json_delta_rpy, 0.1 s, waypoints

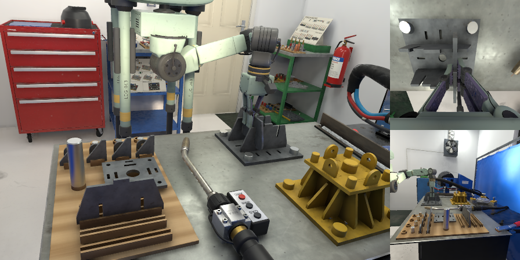R 550 179 103, 0 0 -100, -1 -100 0, 6. Base. Camera 1265 -314 432, -84 36 -40, 36 93 8

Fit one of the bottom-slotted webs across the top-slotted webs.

{"arm": {"position": {"x": 0.0, "y": 0.0, "z": -20.0}, "rotation": {"roll": 0.2, "pitch": -0.1, "yaw": -0.2}, "grip": 0.00}, "base": {"forward": -0.7, "left": -0.2, "turn_left": 0.0}}
